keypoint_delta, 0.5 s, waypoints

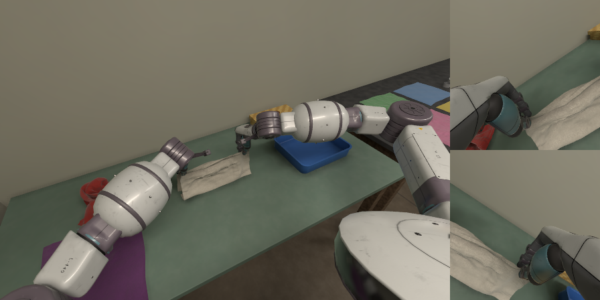R 48 629 734, -5 99 11, -42 -12 90, 0, tips 21 48 154, 33 63 155, 6 62 155. L -212 629 617, -5 99 10, 42 11 -90, 0, tips 22 -50 152, 31 -67 155, 6 -63 152. Base. Camera 773, -4 65 76, 100 5 0

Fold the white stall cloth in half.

R515524465493498514494496514t504526489i496483493m501491495 L515524465495498515495496515t502480492i498515494m500502499 B500500500
